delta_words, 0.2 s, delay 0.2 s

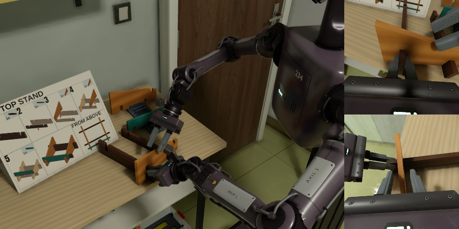R -57 799 894, -42 69 -59, -80 2 60, 36. L -67 854 825, -69 53 49, 58 -1 82, 12. Base. Camera 904, 0 59 81, 100 0 0

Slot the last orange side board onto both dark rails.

R left 16 up 45 away 80 cw 14 tipright 4 open 9 L down 1 tipaway 0 close 12 B500500500
